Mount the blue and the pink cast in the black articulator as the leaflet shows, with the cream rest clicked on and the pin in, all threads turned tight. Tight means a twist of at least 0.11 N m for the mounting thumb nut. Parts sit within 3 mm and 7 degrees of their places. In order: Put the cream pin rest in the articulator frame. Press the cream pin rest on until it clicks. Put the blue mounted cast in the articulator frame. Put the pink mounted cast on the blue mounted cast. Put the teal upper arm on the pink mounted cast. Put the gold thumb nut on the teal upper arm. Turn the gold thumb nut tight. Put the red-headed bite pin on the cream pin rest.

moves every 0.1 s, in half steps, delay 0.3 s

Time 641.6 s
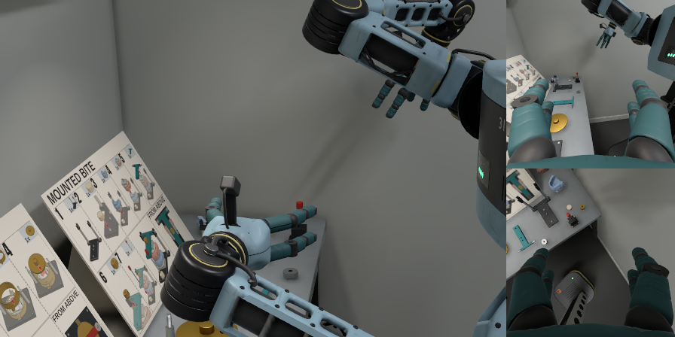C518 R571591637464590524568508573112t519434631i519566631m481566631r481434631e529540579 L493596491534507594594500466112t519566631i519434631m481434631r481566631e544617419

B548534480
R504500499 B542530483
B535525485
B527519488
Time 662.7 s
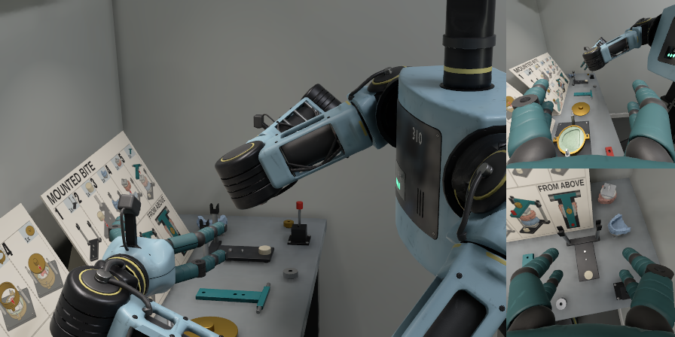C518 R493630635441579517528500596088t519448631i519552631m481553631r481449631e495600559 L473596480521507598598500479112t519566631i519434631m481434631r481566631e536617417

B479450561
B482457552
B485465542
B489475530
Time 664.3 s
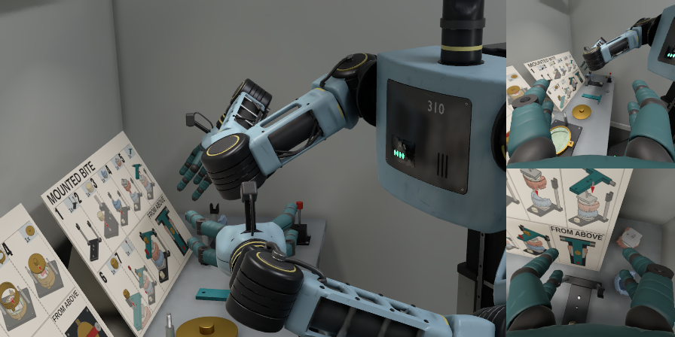C518 R462631642439579497496501600088t519448631i519552631m481553631r481449631e489600568 L493596488489507599599500511112t519566631i519434631m481434631r481566631e571617446

R514514536498550479500
R515520546496566472500
R515524553493576469500
R516530557487582467500
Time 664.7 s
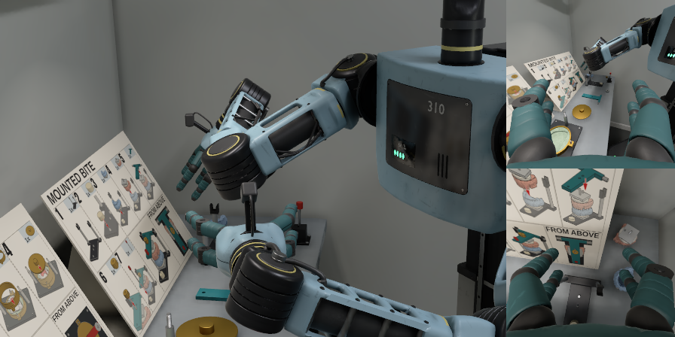C518 R463632644443582504508501600088t519448631i519552631m481553631r481449631e489599567 L493596488489507599599500511112t519566631i519434631m481434631r481566631e571617446

R516532559483584468500
R516536559480586469500
R516540557477586472500
R515546553472586475500
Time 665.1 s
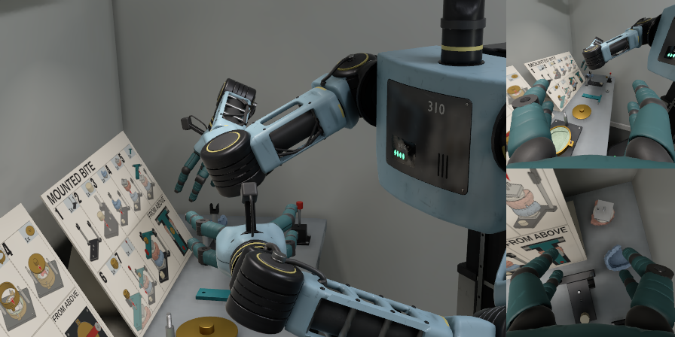C518 R466636653465592519550502586088t519448631i519552631m481553631r481449631e488596569 L493596488489507599599500511112t519566631i519434631m481434631r481566631e571617446

R513548548470584481500
R511548541471578485500
R509546532474568490500
R508536521479552494500
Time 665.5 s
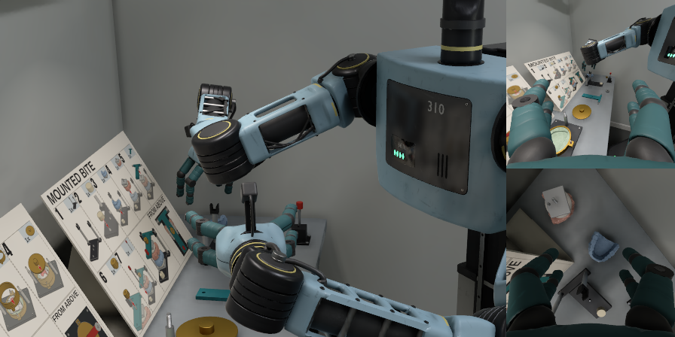C518 R469644663490598516586501551088t519448631i519552631m481553631r481449631e483594581 L493596488489507599599500511112t519566631i519434631m481434631r481566631e571618446

R505524512486534498500
R505512504494518500500
R504504501498508501500
R502500499
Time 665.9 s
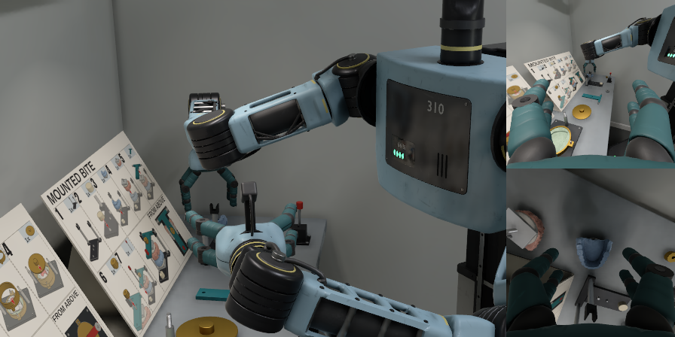C518 R470651668500600503598500517088t519448631i519552631m481553631r481449631e481592590 L493596488489507599599500511112t519566631i519434631m481434631r481566631e571618446

hold
hold
hold
hold
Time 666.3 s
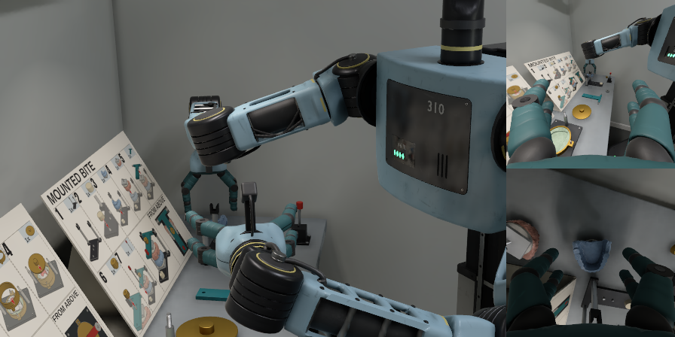C518 R471653668500600500600500509088t519448631i519552631m481553631r481449631e481592593 L493596488489507599599500511112t519566631i519434631m481434631r481566631e571617446

R502496499
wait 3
R504510499t500504500i500496500m500496500r500503500
R505522497t500503500i500494501m500494501r500504500
R507538498500498500500t500503500i500496500m500496500r500503500
R506548500t500504500i500492500m500493500r500507500
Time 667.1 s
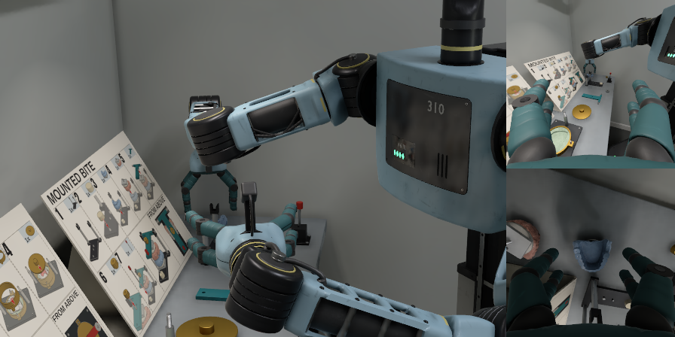C518 R471653668500600500600500509088t519448631i519552631m481552631r481449631e481592593 L493596488489507599599500511112t519566631i519434631m481434631r481566631e571617446

R506546500t500499500i500500499m500501500r500500499
R504536501500500500500t500500499i500501500m500501500r500499500
R502520499i500503500
R502508499t500501500r500499500
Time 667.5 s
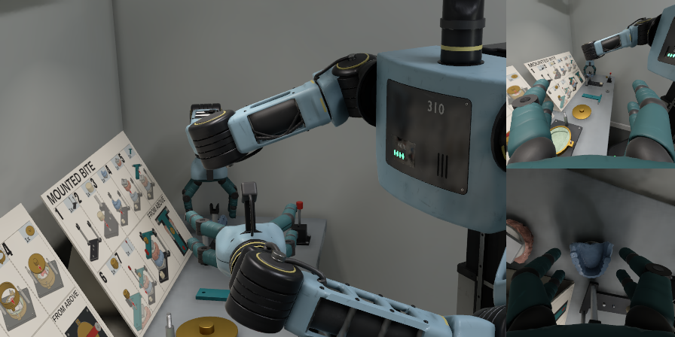C518 R471659668500600500600500510079t519452631i519547631m481547631r481453631e482595593 L493596488489507599599500511112t519566631i519434631m481434631r481566631e571617446

hold
hold
hold
Rt500512500i500488500m500489500r500511500
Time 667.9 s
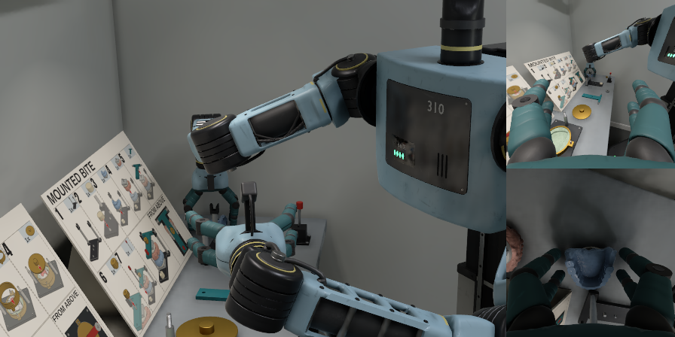C518 R471664668500600500600500510079t519452631i519547631m481548631r481452631e483596594 L493596488489507599599500511112t519566631i519434631m481434631r481566631e571617446

Rr500512500
Rt500511500i500488500m500489500r500512500
Rt500501500i500499500m500499500r500501500
Rt500513498i500478497m500483497r500517497
Rt500527494i500458489m500464489r500536489
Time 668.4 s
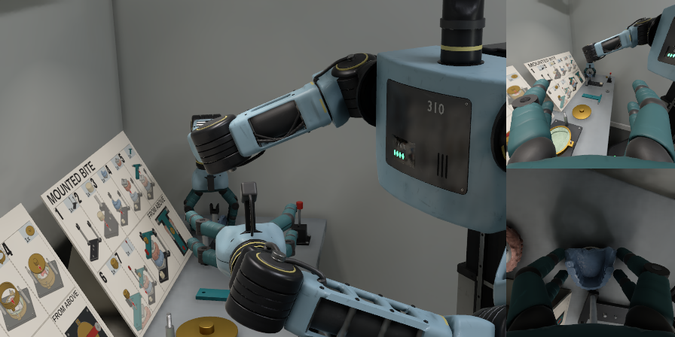C518 R471664668500600500600500510067t519460631i519542631m481539631r481461631e483596594 L493596488489507599599500511112t519566631i519434631m481434631r481566631e571617446

Rt500536489i500445479m500453480r500547480
Ri500446478
Rr500543481
hold
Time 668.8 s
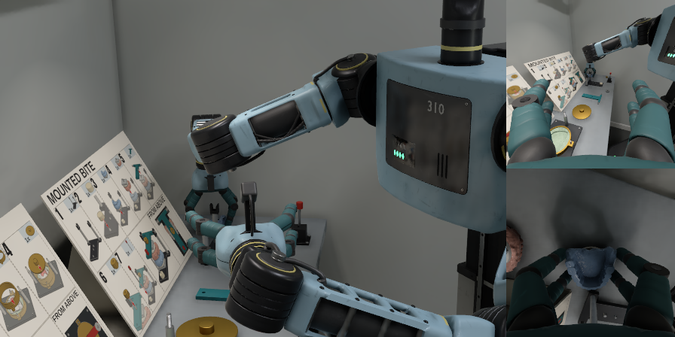C518 R471664668500600500600500510064t519461631i519542631m481534631r481467631e483596594 L493596488489507599599500511112t519566631i519434631m481434631r481566631e571617446

hold
R502486499500498500500
R506472502500494500500
R517450505500480500500
R532430505500464500500
R550410494499446502500
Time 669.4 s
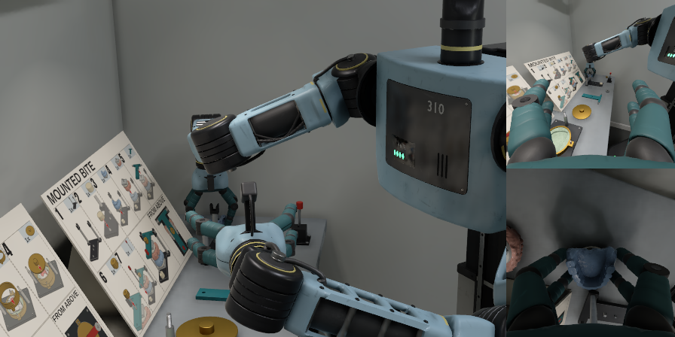C518 R471663668500600500599500510063t519462630i519542631m481534631r481468631e483596593 L493596488489507599599500511112t519566631i519434631m481434631r481566631e571617446

R562398475499434502500
R570400448500426500500
R570414421500422500500e502484425
R562446393500420500500e509480400
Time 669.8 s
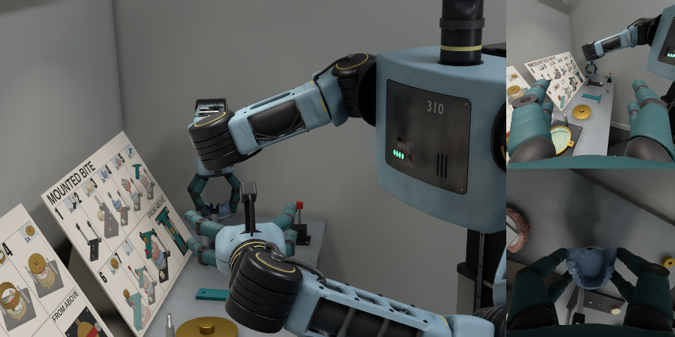C518 R475653669500600500596500528063t519462630i519542631m481534631r481468631e482594593 L493596488489507599599500511112t519566631i519434631m481434631r481566631e571617446

R548482377498420499500e523488382
R527526377499422498500
R505562387499422498500
R485584410499428498500
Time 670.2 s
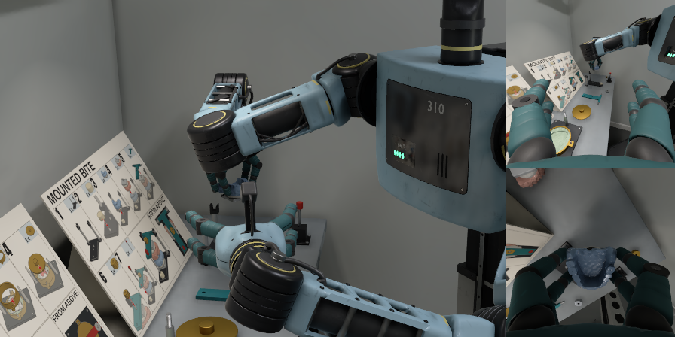C518 R486638657499600501574500567063t519462630i519542631m481534631r481468631e482592581 L493596488489507599599500511112t519566631i519434631m481434631r481566631e571617446

R476588434498436499500
R479572460498456499500
R487552481498474499500
R495530494
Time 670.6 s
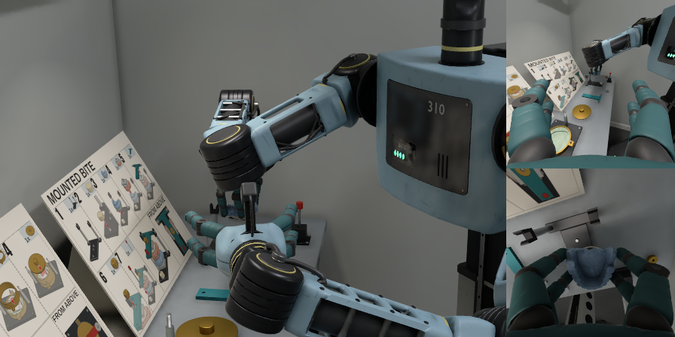C518 R487648636500600501532499595063t519462630i519542631m481534631r481468631e492596559 L493596488489507599599500511112t519566631i519434631m481434631r481566631e571617446

hold
R502502499499500502500
hold
hold
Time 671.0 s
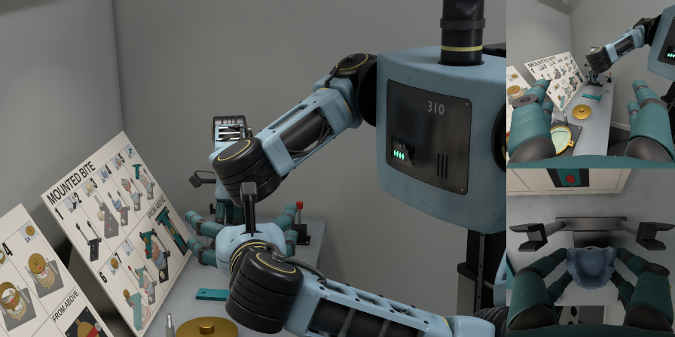C518 R485657633500600500517500599063t519462630i519542631m481534631r481468631e495599557 L493596488489507599599500511112t519566631i519434631m481434631r481566631e571618446

R502498501
hold
hold
R501498502
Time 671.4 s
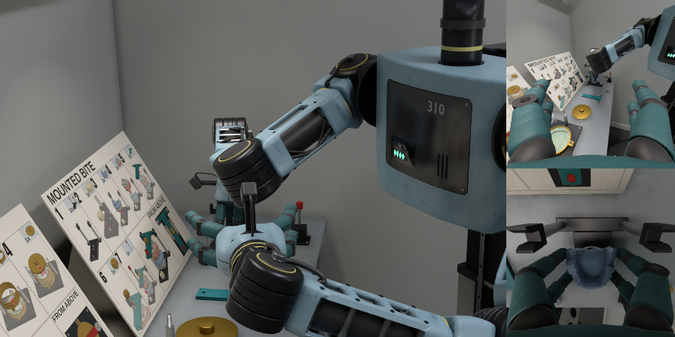C518 R485657633499600500517500599063t519462630i519542631m481534631r481468631e495599557 L493596488489507599599500511112t519566631i519434631m481434631r481566631e571618446

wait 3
R502500501
R501502502
R499506502
R499510502
R502512501
R502512501500502500500
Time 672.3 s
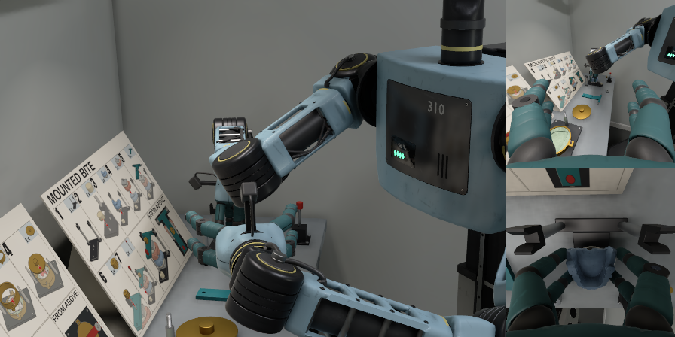C518 R485658633500600500517500599063t519462630i519542631m481534631r481468631e495599558 L493596488489507599599500511112t519566631i519434631m481434631r481566631e571618446

R502510501
R502510501
R502508501
hold
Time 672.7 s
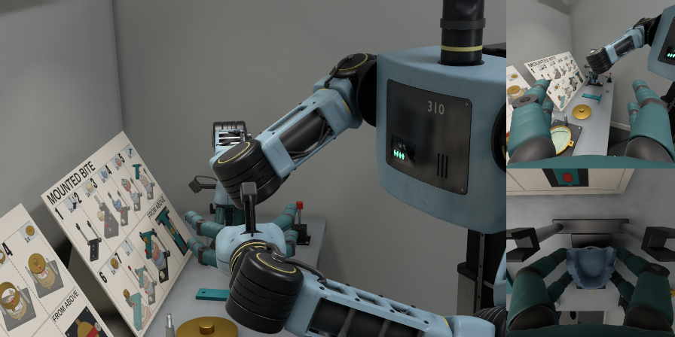C518 R484660633500600500517500598063t519462630i519542631m481534631r481468631e495600558 L493596488489507599599500511112t519566631i519434631m481434631r481566631e571618446

hold
Rt500524495i501459489m501466489r501532489
R502500501t500507499i500487499m500490498r500510498
Rt500499500i500501500m500501500r500499500
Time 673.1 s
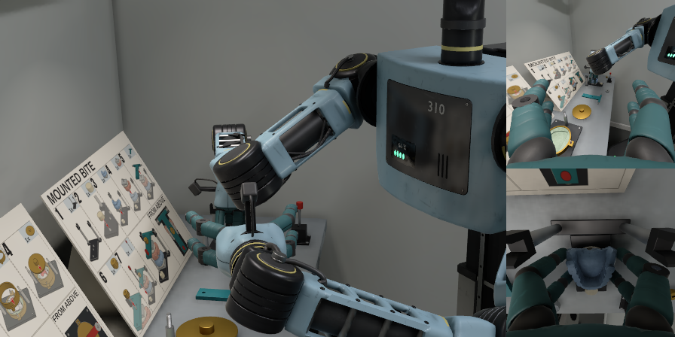C518 R484661633500600500518500598063t519462630i519542631m481534631r481468631e495600558 L493596488489507599599500511112t519566631i519434631m481434631r481566631e571617446

Rt500497500i500503500m500503500r500497500
Rt500495500i500505500m500506500r500494500
Rt500488500i500513500m500516500r500482500
Ri500511500
R502498501t499495501i500504500m500509500r500490500
R502486501i500497500
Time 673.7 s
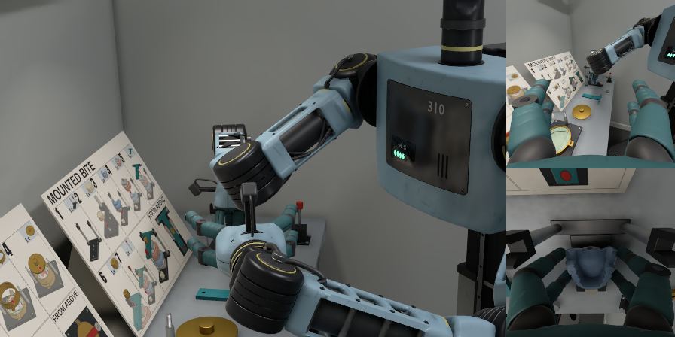C518 R484661633500600500518500598073t519457630i519546631m481539631r481462631e495600558 L493596488489507599599500511112t519566631i519434631m481434631r481566631e571618446

R502472501
R505456506
R507446517500496500500
R508434544500484500500
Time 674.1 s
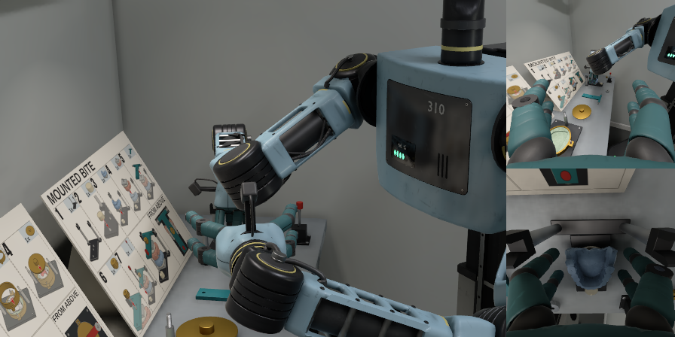C518 R484660633500600500518500598087t519449631i519553631m481550631r481450631e495600558 L493596488489507599599500511112t519566631i519434631m481434631r481566631e571618446

R497426572500470500500
R474428599500454500500
R448436616500444500500e444468615
R426452622500438500500e450460623
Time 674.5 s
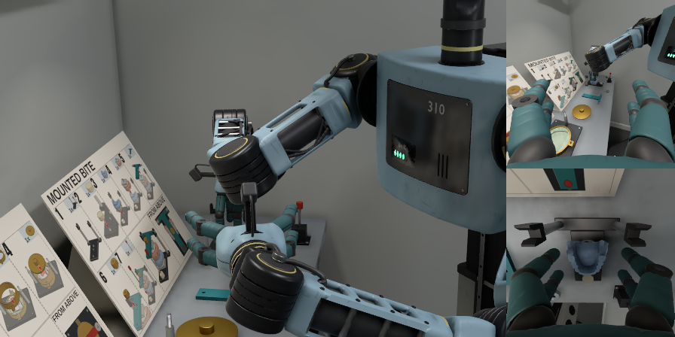C518 R485650637499600500513500599084t518450631i519550631m481550631r481450631e490598564 L493596488489507599599500511112t519566631i519434631m481434631r481566631e571618446

R409466621502436501500
R397480613501436502500
R387492604501436502500
R375510590501436502500
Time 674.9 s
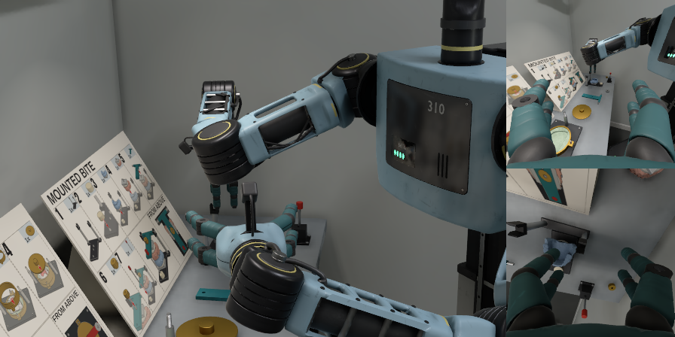C518 R476640656500600499480501598084t518450631i519550631m481550631r481450631e482593584 L493596488489507599599500511112t519566631i519434631m481434631r481566631e571618446

R368526569503436503500
R376544531503440505500
R393554495503448505500
R423550470500460506500
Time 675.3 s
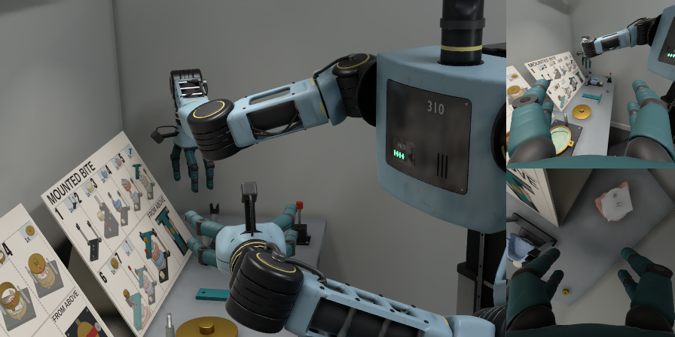C518 R456640674502600499445502583084t518450631i519550631m481550631r481450631e482589606 L493596488489507599599500511112t519566631i519434631m481434631r481566631e571618446

R452538465501472504500
R478520475
R491508487
hold
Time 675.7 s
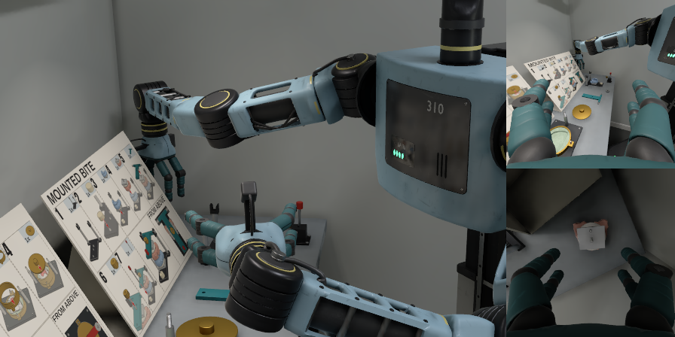C518 R440647676502600500425502566084t518450631i519550631m481550631r481450631e484589613 L493596488489507599599500511112t519566631i519434631m481434631r481566631e571618446

R501500496
R503500497499500502500
hold
R502498499
